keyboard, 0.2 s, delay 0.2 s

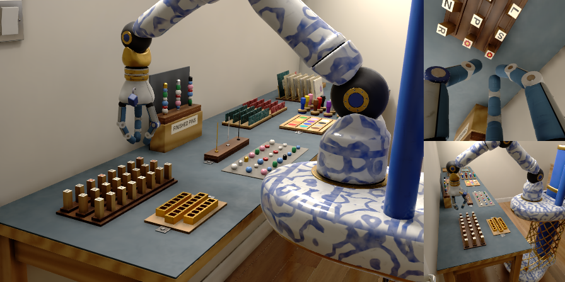R -177 380 1303, 0 100 -1, -88 0 47, 17, tips 0 -28 147, 9 5 147, -9 5 147. Base. Camera 482, 1 28 96, 100 -4 0

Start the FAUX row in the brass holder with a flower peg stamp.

> f7 s2 x1
